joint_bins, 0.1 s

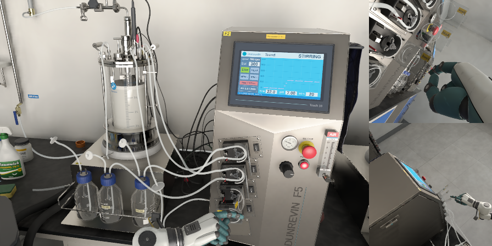R joints 17 26 87 -43 -25 66, 622 -449 1011, 75 -34 -57, 52 -24 82, 0, tips 32 78 94, 28 110 121, 5 41 64, -10 38 59, -22 38 55. Torso joints 338. Camera 167 -854 1567, 56 75 -36, 81 -59 1

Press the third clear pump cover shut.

128 125 130 127 127 125 0 128 128 128 128 128 128 128 128 128 128 128 128 128 128 128 128
